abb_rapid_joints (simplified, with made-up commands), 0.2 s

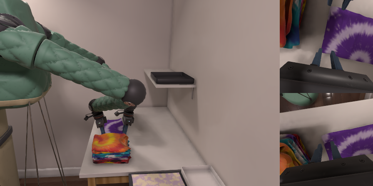R joints 67 0 -121 104 -134 75 -60, 442 215 833, 21 0 -98, -1 100 0, 28. L joints 59 47 -99 105 70 -72 63, 584 221 831, -21 0 -98, -2 100 1, 28. Torso joints 919. Base. Camera 442 -1033 1472, 19 94 -27, 98 -19 2
T_ROB_R: MoveAbsJ [67.1,0.2,-120.7,103.8,-133.8,74.7,-60.5], v10, fine, tool0;
T_ROB_R: g_MoveTo 27.7;
T_ROB_L: MoveAbsJ [58.8,47.2,-98.9,104.8,69.9,-71.6,63.4], v10, fine, tool0;
T_ROB_L: g_MoveTo 27.7;
Set_torso [918.8];
Set_base [0.0,0.0,0.0];

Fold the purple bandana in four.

T_ROB_R: MoveAbsJ [66.9,0.3,-121.0,103.1,-133.8,73.7,-61.3], v40, fine, tool0;
T_ROB_L: MoveAbsJ [58.5,46.8,-98.9,104.7,69.6,-71.2,63.3], v40, fine, tool0;
